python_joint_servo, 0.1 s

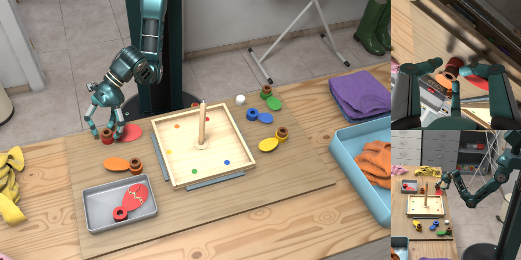R joints 18 27 121 -36 -96 -129, 527 -218 48, 44 -17 -88, -11 97 -24, 46, tips 0 -39 153, 14 8 137, -34 19 152. Torso joints 507. Camera 1278 -95 966, -61 13 -78, 18 98 3
arm.servo_j([0.318, 0.463, 2.110, -0.628, -1.674, -2.259])
arm.gripper.move(0.046)
arm.move_thumb(0.000, -0.039, 0.153)
arm.move_index(0.014, 0.008, 0.137)
arm.move_middle(-0.034, 0.019, 0.152)
torso.move(0.507)

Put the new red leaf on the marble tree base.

arm.servo_j([0.316, 0.436, 2.082, -0.627, -1.630, -2.226])
arm.move_thumb(0.000, -0.039, 0.152)
arm.move_index(0.013, 0.008, 0.137)
arm.move_middle(-0.034, 0.020, 0.152)
